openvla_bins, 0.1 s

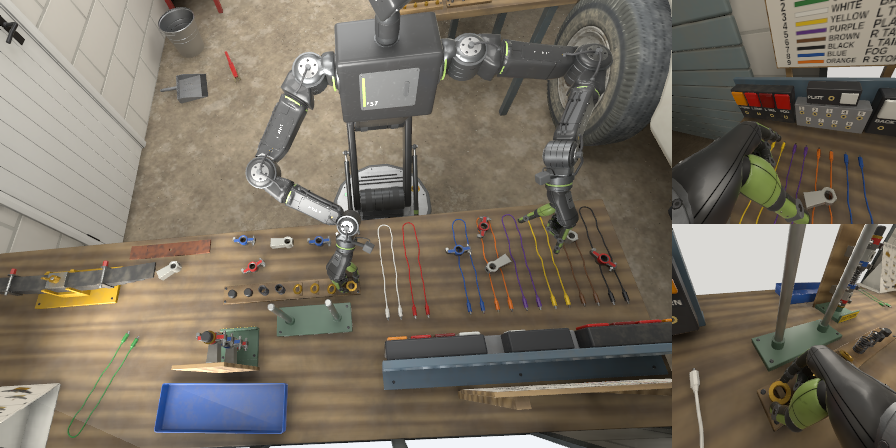R 47 198 1160, 39 65 65, -73 65 -21, 16, tips 15 24 124, 15 67 125, 6 44 71, -10 40 63, -21 39 57. L 554 29 978, -26 63 73, -61 -70 38, 72, tips 15 12 123, 15 -106 124, 6 -44 74, -10 -40 66, -21 -39 60. Base. Camera 1167, -11 -40 -91

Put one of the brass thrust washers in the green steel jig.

128 128 128 128 128 128 3 128 128 128 128 128 128 128 128 128 128 128 128 128 128 128 128 128 128 128 128 128 191 128 128 128 128 128 128 128 128 128 128 128 128 128 128 128 128 128 128
